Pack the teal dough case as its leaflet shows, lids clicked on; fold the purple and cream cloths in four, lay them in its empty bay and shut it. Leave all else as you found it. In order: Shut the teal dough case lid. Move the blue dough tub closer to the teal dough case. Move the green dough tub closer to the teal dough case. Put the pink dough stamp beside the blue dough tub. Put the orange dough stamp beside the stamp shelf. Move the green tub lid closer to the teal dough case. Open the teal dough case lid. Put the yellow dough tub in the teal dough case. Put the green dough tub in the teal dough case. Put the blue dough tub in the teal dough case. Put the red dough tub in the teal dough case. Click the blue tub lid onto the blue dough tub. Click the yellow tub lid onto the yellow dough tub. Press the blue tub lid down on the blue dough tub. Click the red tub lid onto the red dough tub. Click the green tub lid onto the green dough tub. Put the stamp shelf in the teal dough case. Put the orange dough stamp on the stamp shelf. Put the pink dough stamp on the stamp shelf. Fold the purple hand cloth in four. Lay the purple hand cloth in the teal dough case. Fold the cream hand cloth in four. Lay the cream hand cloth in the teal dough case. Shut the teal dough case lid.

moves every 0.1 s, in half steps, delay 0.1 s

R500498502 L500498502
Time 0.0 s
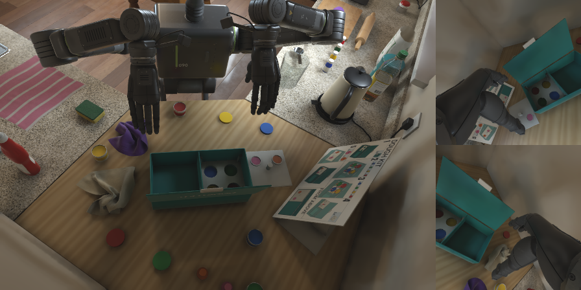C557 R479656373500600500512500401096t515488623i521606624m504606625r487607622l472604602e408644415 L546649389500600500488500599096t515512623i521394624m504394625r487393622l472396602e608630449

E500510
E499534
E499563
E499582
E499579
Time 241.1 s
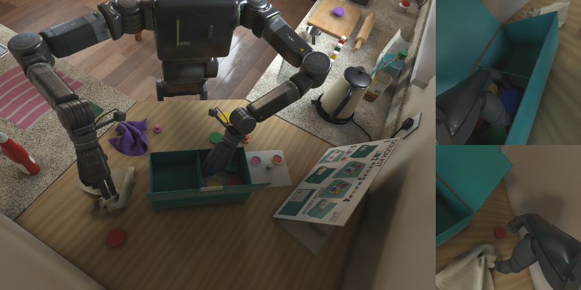C557 R445700341501600500538499407074t515502625i524591626m506591625r490540566l479539560e385659423 L525731374493600505555500583052t515489625i524423625m506422625r490457556l478458550e606660433

Lt500502500i500499500m500499500
Lt500503500i500498500m500498500
Li499494500m500493500r500501504l500502503
Lt500501500i499494500l500501503
Lt500499500m500496500r500502507l501502506
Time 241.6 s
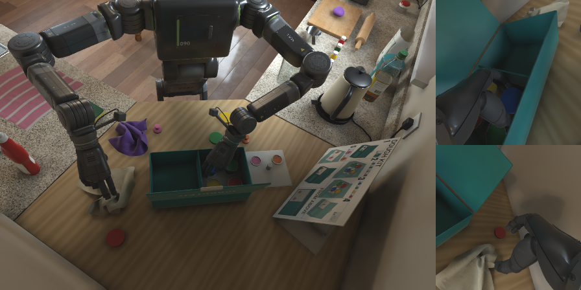C557 R446700341501600499538499407074t515502625i524591626m506591625r490540566l479539560e385659423 L526731374493600505555499583062t515493625i524417625m506416626r490458558l478459552e607660433

Li500499500m501500500l501501503
Li500501500r500500503
Lm500501500r500500502l500500502
Lr500500502
L502496504
L502490504r500500502l500500502
L502484502
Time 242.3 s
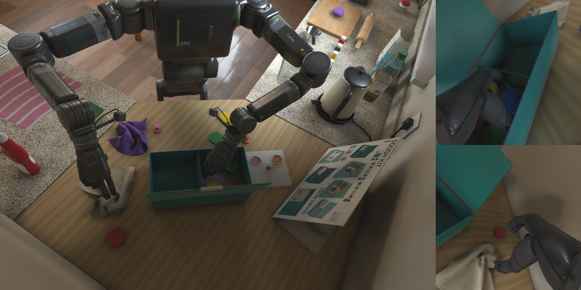C557 R445700341501600500538499407074t515502625i524591626m506591625r490540566l479539560e385659424 L526731374493600505555499583062t515492625i523415625m506414626r490459565l478460558e606660433

L502476502
L502474502
L502472502e498480498
L500464502e500478500
L500452504e504470500
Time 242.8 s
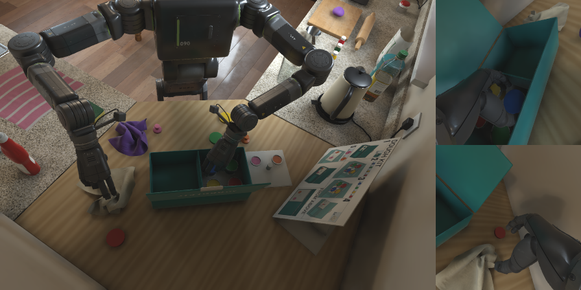C557 R445700341501600500538499407074t515502625i524591626m506591625r490540566l479539560e385659424 L526727374493600505555499583062t515492625i523415625m506414626r490459566l478460559e607657433

L500438502e505466505
L502438502e503464504
L502436502
L502452504
L502466504
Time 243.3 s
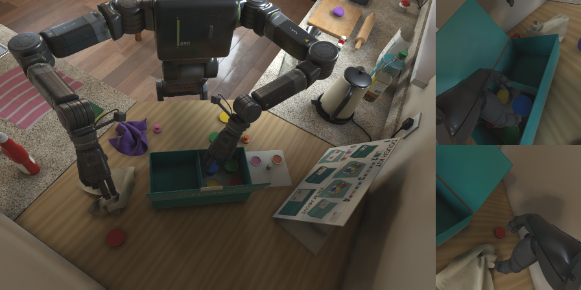C557 R445700341501600500538499407074t515502625i524591626m506591625r490540566l479539560e385659424 L526714374493600505555499583062t515492625i523415625m506415626r490459566l478460559e608649434

L502484502
hold
hold
L502498502
L501498506i500499500
L506498521
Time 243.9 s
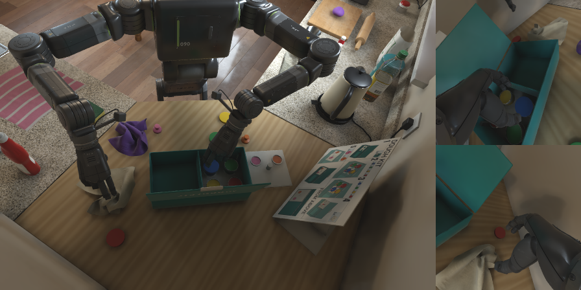C557 R446700341501600500538499407074t515502625i524591626m506591625r490540566l479539560e385659423 L526710374493600505555499583062t515492625i523415625m506414626r490459566l478460559e608647435

L511498540t500502500i500498500m500498500
L518496567
L520496585t500503500i500498500m500497500
L522498597i500498500e549496546
L524504598500502500500t500503500i500497500m500497500e547496548
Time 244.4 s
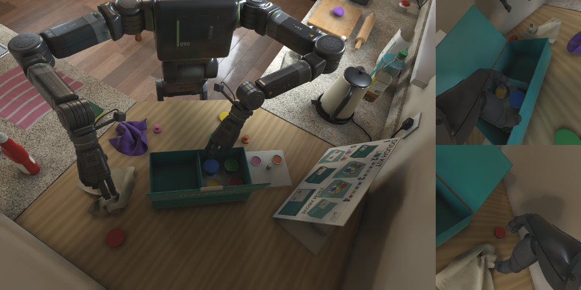C557 R446700341501600500538499407074t515502625i524591626m506591625r490540566l479539560e385659423 L528710385493600505555500583066t515494625i524413625m506412626r490459566l478460559e614647440

L524510598500510500500
L525520596502520500500t500502500i500498500m500498500
L525528594502528500500
L527534590500532500500t500502500i500498500m500498500
L527538590500534500500m500499500
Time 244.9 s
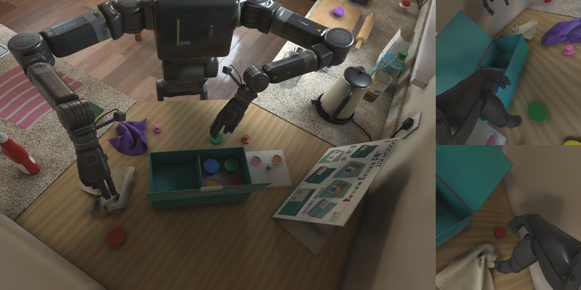C557 R445700341501600500538499407074t515502625i524591626m506591625r490540566l479539560e385659424 L534713407493600506564500577072t515497625i524410625m506409626r490459566l478460559e625649452

L528536588500536500500t500502500i500498500m500498500e531510556
L526538588502536500500e531510556
L524538585500536500500e526512553
L523544577500532500500e520516549
L518546565500524500500t500499500i500501500m500501500e514518536
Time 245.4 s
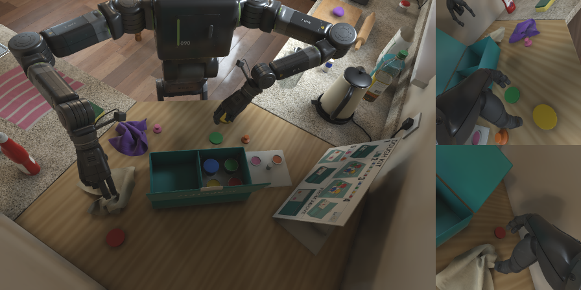C557 R446700341501600499538499407074t515502625i524591626m506591625r490540566l479539560e385659423 L540722428495600507583500556077t515499625i524407625m506407626r490459566l478460559e632653466

L514550548502514500500t500496500i500503500m500502499r500500499e507524523
L508552535t500499500i500502500m500502500r500501500e506528515
L507554525t500497500i500503500m500502500e499530506
L504552519t499500500i500501500m500501500
L503540512i500499500
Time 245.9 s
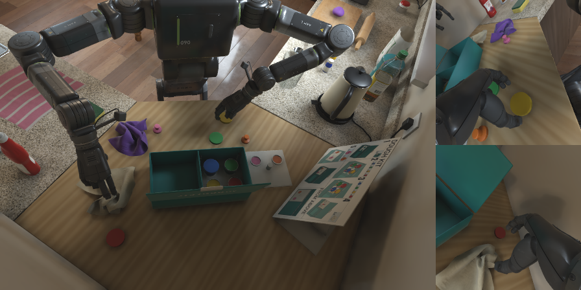C557 R446700341501600499538499407074t515502625i524591626m506591625r490540566l479539560e385658423 L543734439496600508589500546072t515497625i524410625m506409625r490460566l478460559e635658471

L501522506t500501500i500499500
L502512502
L500510500
L500508500
L500506500
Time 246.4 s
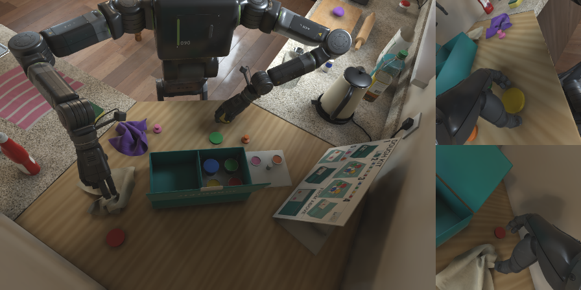C557 R446700341501600499538499407074t515502625i524591626m506591625r490540566l479539560e385659423 L543741440496600508589500546072t515497625i524410625m506410625r490460566l478460559e634662471

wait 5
L500502502m500499501
hold
hold
hold
Lt500496500i500506500m500505500
hold
